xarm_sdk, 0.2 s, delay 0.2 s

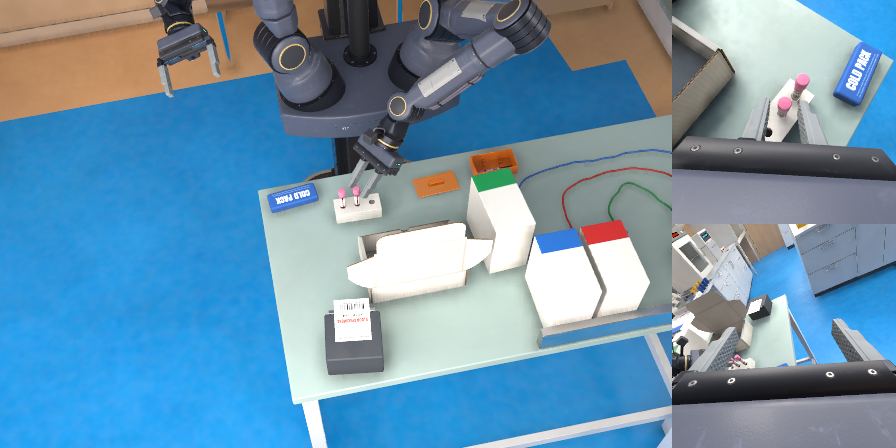R 186 -415 322, 96 7 -28, -3 -94 -34, 110. L 389 -83 92, 34 -58 -74, -86 -52 0, 32. Base. Camera 1555 -245 1659, -57 5 -82, 17 98 -6
right.set_servo_cartesian([186.3, -415.4, 321.6, -130.0, -63.7, -48.8])
right.set_gripper_position(850)
left.set_servo_cartesian([388.6, -83.4, 91.7, 179.8, -42.1, -58.7])
left.set_gripper_position(249)
base.move(0.0, 0.0, 0.0)

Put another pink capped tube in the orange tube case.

right.set_servo_cartesian([186.4, -415.3, 321.6, -130.0, -63.7, -48.8])
left.set_servo_cartesian([390.3, -85.6, 88.0, 179.7, -42.1, -58.7])
left.set_gripper_position(71)
